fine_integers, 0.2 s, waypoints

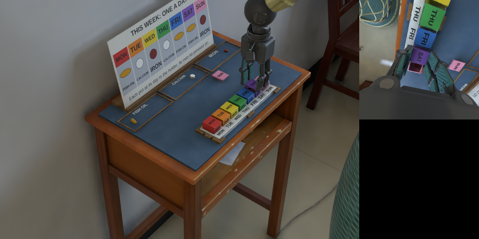R 602 -172 864, -1 0 -100, 100 6 -1, 39. Camera -178 977 1929, 51 -55 -66, -74 -68 -1
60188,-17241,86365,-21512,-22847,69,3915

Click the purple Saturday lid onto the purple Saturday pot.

60201,-17269,85642,-21522,-22871,88,3132
